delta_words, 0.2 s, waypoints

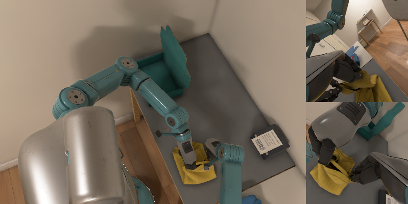R 238 1127 288, 6 96 -26, -21 26 94, 0, tips 14 38 125, 21 49 125, 6 50 126. L 140 1124 254, 11 97 -24, -41 26 88, 0, tips 15 -38 125, 20 -52 126, 4 -48 125. Base. Camera 1254, 0 90 43, 100 0 0

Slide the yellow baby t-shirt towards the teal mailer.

R left 6 down 13 away 16 tipnear 2 cw 1t505534483i497478489m499488493 L left 6 down 14 away 17 tipnear 2 tipright 1 open 1t504466483i499522489m501510494 B500500500
